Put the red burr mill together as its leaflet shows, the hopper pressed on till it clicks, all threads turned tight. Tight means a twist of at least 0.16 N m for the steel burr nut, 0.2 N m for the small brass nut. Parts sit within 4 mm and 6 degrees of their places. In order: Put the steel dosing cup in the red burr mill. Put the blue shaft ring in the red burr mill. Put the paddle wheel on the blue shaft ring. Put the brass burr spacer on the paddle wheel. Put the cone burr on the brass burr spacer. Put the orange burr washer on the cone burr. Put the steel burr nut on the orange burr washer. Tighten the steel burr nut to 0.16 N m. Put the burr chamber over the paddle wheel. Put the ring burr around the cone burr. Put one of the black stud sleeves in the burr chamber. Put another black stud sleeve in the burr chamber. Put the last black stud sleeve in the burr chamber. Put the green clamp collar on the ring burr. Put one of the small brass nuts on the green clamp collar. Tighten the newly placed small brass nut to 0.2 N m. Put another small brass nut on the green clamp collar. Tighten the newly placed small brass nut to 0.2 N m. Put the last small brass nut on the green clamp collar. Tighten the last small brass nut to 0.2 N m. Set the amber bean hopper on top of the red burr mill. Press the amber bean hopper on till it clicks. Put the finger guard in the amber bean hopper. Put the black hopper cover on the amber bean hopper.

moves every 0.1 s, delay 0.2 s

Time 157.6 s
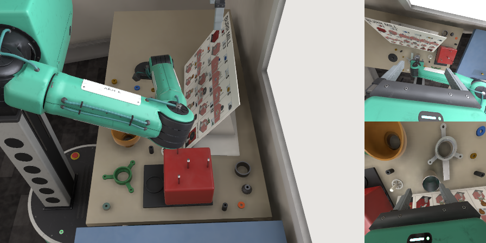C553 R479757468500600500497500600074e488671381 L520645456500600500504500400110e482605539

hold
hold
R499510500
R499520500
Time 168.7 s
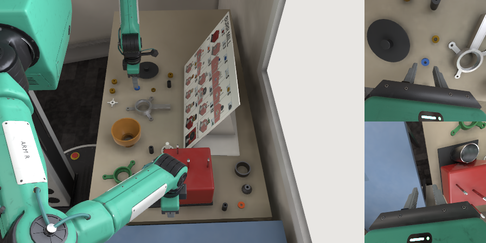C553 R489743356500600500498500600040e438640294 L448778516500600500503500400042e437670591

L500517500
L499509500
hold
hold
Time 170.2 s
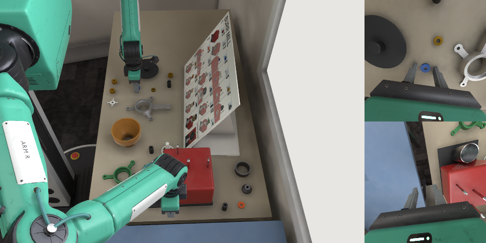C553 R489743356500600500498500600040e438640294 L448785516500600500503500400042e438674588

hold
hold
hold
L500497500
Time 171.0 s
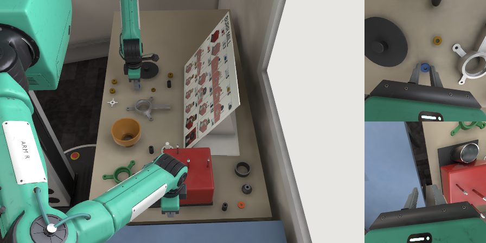C553 R489743356500600500498500600040e438640294 L448780515500600500503500400025e438671590

L512464473
L516466465
L518470461
L519474458
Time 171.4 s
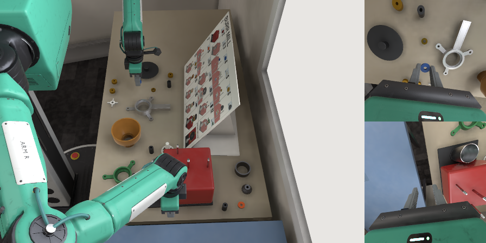C553 R489743356500600500498500600040e438641294 L453764504500600500503500400025e445668587

L519477457
L519479456
L520481455e535498462
L521483454
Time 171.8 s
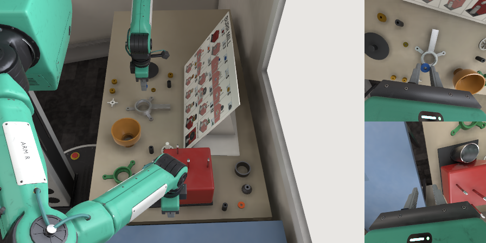C553 R489743356500600500498500600040e438641294 L462753486500600500504500400025e460669573

L521484454
L520485455
L521486455
L521487454
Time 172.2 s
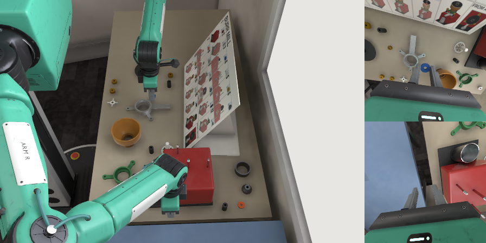C553 R489743356500600500498500600040e438641294 L472746465500600500504500400025e473669555

L521488453
L521489453
L522490453
L522490453
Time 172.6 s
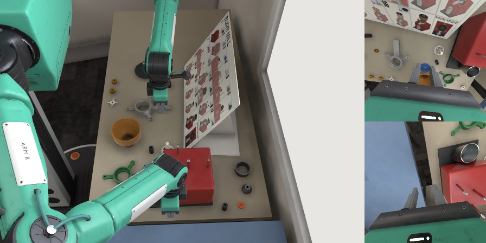C553 R489743355500600500498500600040e438641294 L482740444500600500504500400025e481668536

L521491453
L522491453
L522492452
L522493452
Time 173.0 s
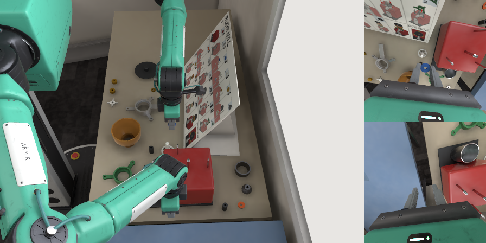C553 R489743356500600500498500600040e438641294 L492736423499600500504500400025e486667515

L522494452
L520496456
L516497463
L511498476
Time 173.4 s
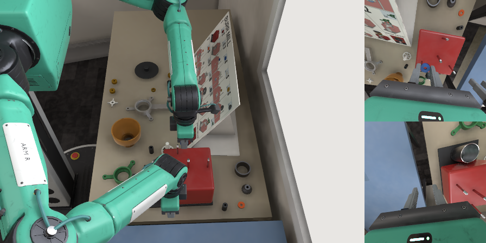C553 R489743355500600500498500600040e438641294 L502733403499600500504500400025e485665493

L505500491
L501501500
hold
hold
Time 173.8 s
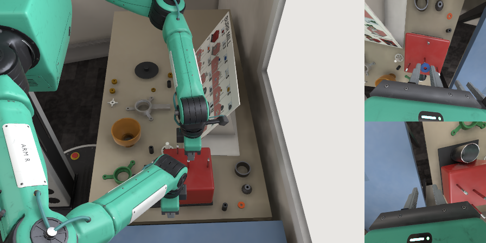C553 R489743356500600500498500600040e438641294 L505733396500600500504500400025e484664486

hold
L495509500
L493516500
L494516501
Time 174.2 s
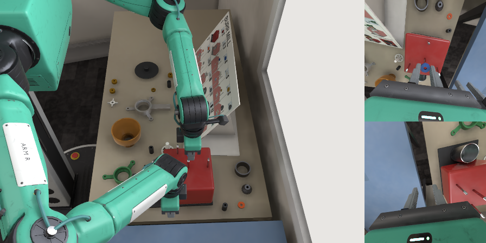C553 R489743355500600500498500600040e438641294 L504734396500600500504500400025e484665486

L498512501
L499510501
L499508501
L498505501
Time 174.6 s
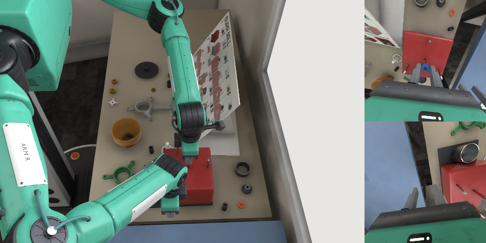C553 R489743356500600500498500600040e438641294 L503740396500600500504500400025e482668485

hold
L499500501
hold
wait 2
L499500502
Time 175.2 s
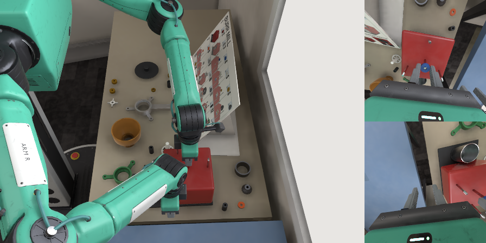C553 R489743356500600500498500600040e438641294 L503741396500600500504500400025e482668485

hold
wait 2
L499507501
L499514501
L499518501
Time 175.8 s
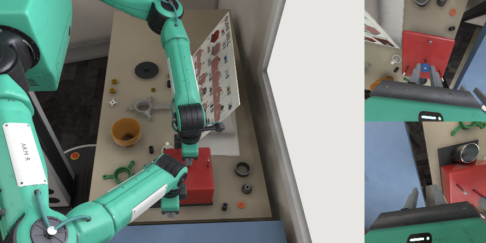C553 R489743356500600500498500600040e438641294 L503741396500600500504500400025e482669485

L499519501
L499518501
L499516501
L499512501
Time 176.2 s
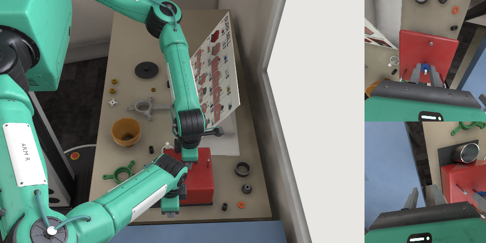C553 R489743355500600500498500600040e438641294 L503749396500600500504500400025e480672484

L499508501
L499504501
hold
hold
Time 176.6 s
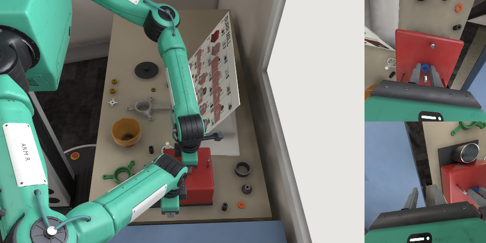C553 R489743356500600500498500600040e438641294 L503753396500600500504500400025e479674483

L499501501500500500511
hold
hold
hold
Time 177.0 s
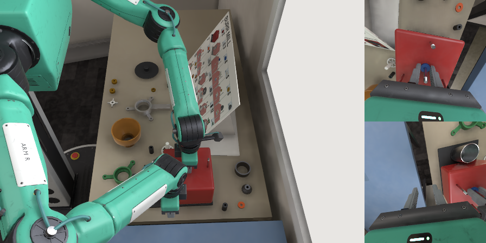C553 R489743356500600500498500600040e438641294 L503754396500600500504500400036e479674483

L499491501
L499475501
L499463501e508484505
L499460501e508482504
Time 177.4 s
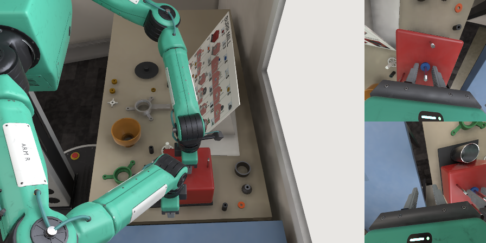C553 R489743355500600500498500600040e438641294 L503748396500600500504500400036e481671484

R494500509500501500500 L496468512500498500500e509485514
R488501524500504500500 L490482530501494500500e509493532
R482502539500506500500 L485495546500491500500
R478503547500507500500 L484501552500491500500
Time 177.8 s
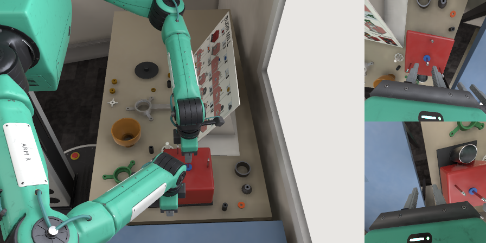C553 R487743360500600500501500600040e440641295 L501735401500600500508500400036e484666493

R477504549500508500500 L484505552500491500500
R476505549500508500500e531512521 L483508550500490501500
R475506549500508500500e533515525 L483510551501490501500
R476506550500508500500e533518528 L483511552501490501500
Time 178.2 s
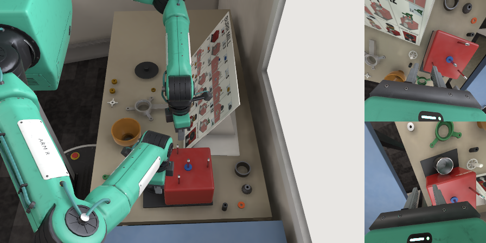C553 R477745380500600500512500599040e452646303 L494736423501600499522499402036e485668515

R477506549501508500500e531520531 L483511551500491500500
R477506549501508499500 L483511550500491500500
R476507550500508499500 L483513551501490500500
R475507550500508500500 L483513551501490501500
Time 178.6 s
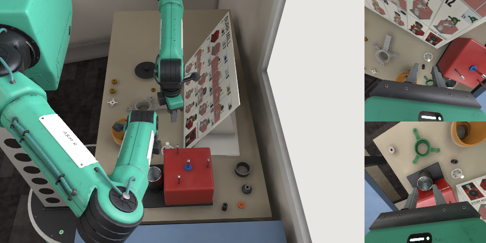C553 R467747401500600500524500597040e466656316 L487741445501600500535499406036e481670537

R476508549500508500500 L484514549500491501500
R476509549501508500500 L484515549500491500500
R477509548501508500500e517527548 L484516549500491500500
R477509548500507500500e514527551 L484518548500490500500
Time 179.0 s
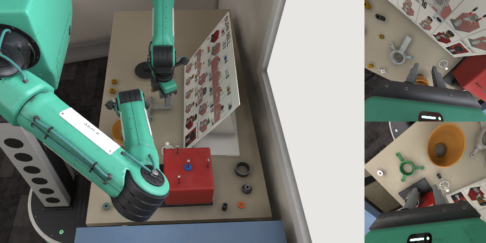C553 R457750423500600500536500593040e476670336 L480747467500600500549500413036e471671557

R476510549500507500500e508529552 L485519548501490500500
R476511548501508500500e503528550 L484520547501491500500
R477511547501508500500e499527550 L485522545500491500500
R477512546500508500500 L485525544500490500500
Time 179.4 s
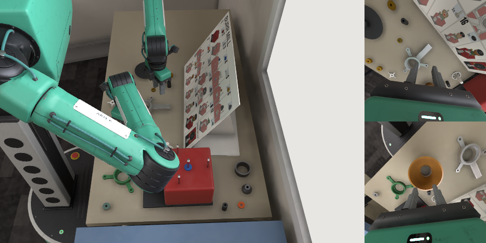C553 R446754444500600500547500589040e479683359 L474754488500600500561500421036e457671575

R476513547500508500500 L486528542500490500500
R476514547501508499500 L487532540500491500500
R477515546501508499500 L489534532500492500500
R478517545501508500500 L493533520501493500500
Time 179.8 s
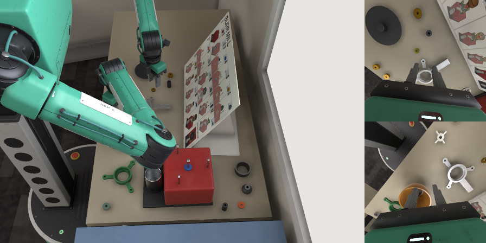C553 R436760465500600500557500582040e475695382 L468767507500600500572500430036e443671587

R478519544501508500500 L496525509501495500500
R478521543500507500500 L498511502
R481524537500507500500 L499502500500499500500
R485525528501506500500
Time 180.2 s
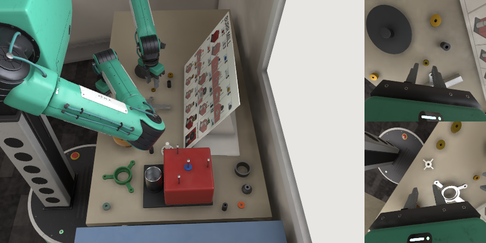C553 R427768485500600499566501575040e466703402 L466777513500600500577500436036e439675587

R491520516501504500500
R497510506
hold
hold
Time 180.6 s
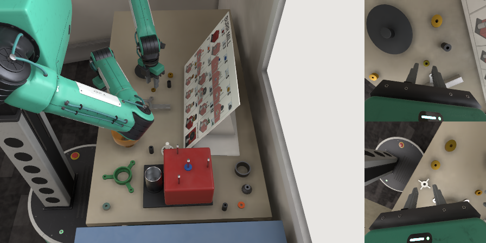C553 R423776493500600499571501570040e459707409 L466777513500600500577500436036e439674587

hold
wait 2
R499501498 L499501498
L499501497
hold
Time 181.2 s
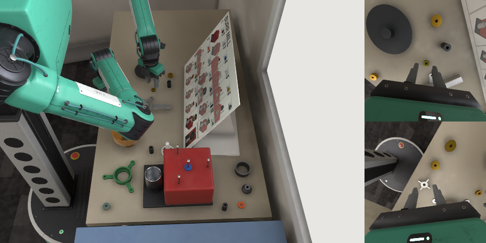C553 R423776493500600500571500570040e459707409 L466777513500600500577500436036e439675587

hold
hold
R498510498500501499500
R496520498
R497522499
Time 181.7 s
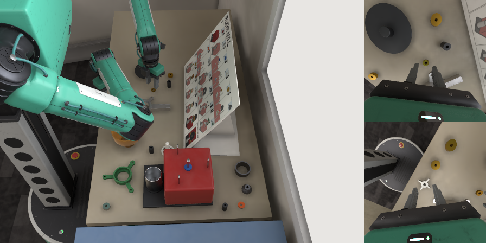C553 R423776493500600500571500570040e459708409 L466777513500600500577500436036e439675587

R498519500
R499511499
hold
hold
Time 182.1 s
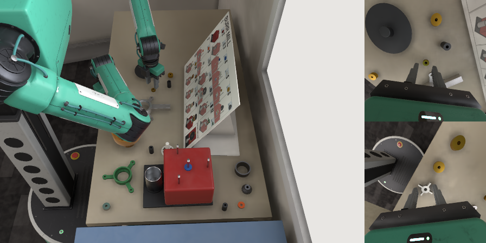C553 R422785493500600499572500570040e456710409 L466777513500600500577500436036e439675587

hold
R499502500
R499503500
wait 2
R499501499
R499500499e499502497
hold
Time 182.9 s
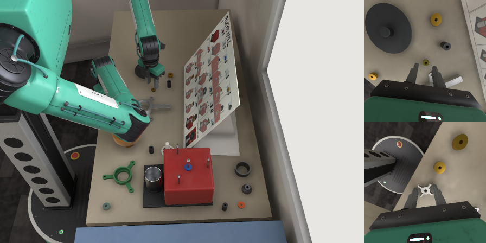C553 R422785493500600500572500570040e456710409 L466777513500600500577500436036e439675587

R499500499
hold
hold
R499501499500500500474
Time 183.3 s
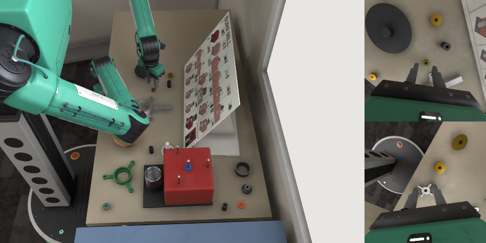C553 R422785493500600500572500570040e456711409 L466777513500600500577500436036e439675587

hold
hold
hold
R500496500
R500487500
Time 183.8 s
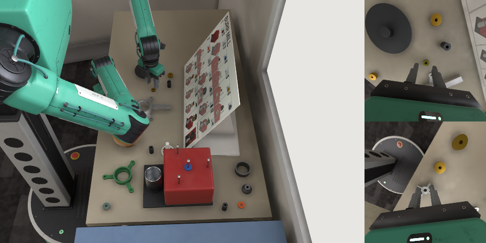C553 R422785493500600500572500570024e456711409 L466777513500600500577500436036e439675587

R501477497
R504470493
R510465486
R518463478
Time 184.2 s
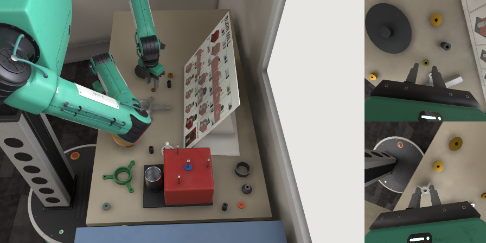C553 R422777492500600500572500570024e459708407 L466777513500600500577500436036e439675587

R523465471
R526469467500499500500
R527473465
R528477463
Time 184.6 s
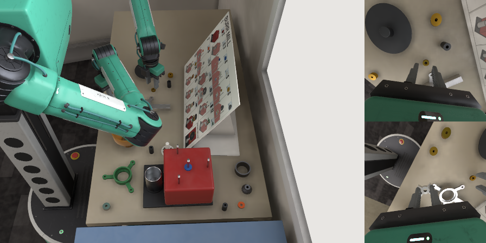C553 R431761482500600500571500570024e470700395 L466777513500600500577500436036e439675587

R529479462e515481457
R531481461500499500500
R531483461
R531484461
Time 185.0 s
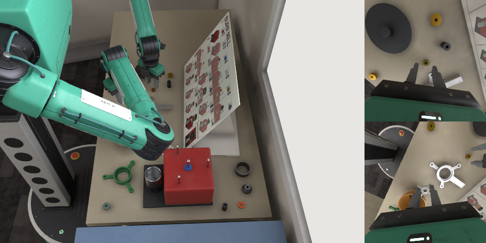C553 R444751466500600501571499571024e477692376 L466777513500600500577500436036e439675587

R531486460499499500500
R532487460
R531488460
R531489459
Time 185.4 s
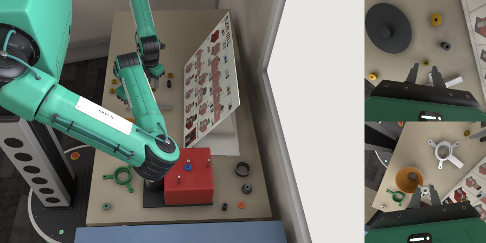C553 R458744449500600500569500572024e479681357 L466777513500600500577500436036e439675587

R532490459500499500500
R532492459
R532493459
R532493459
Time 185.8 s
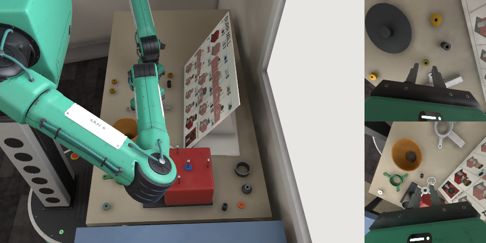C553 R473738432500600501569500573024e476671337 L466777513500600500577500436036e439675587

R533494458499499500500
R533495458
R532496459
R533496458
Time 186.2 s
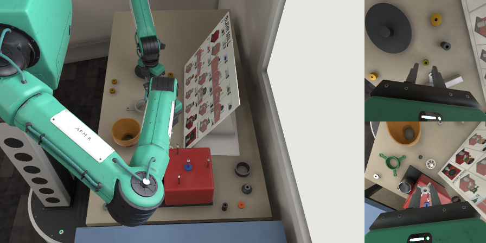C553 R488735414500600500568500573024e469662323 L466777512500600500577500436036e439675587

R529498462500499499500
R524500469
R517500479
R507500491
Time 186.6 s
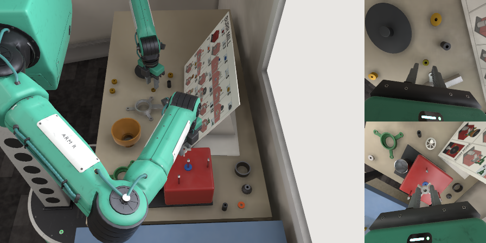C553 R501734397500600500568500574024e463658314 L466777512500600500577500436036e439675587

R501500498499500500500
hold
hold
hold
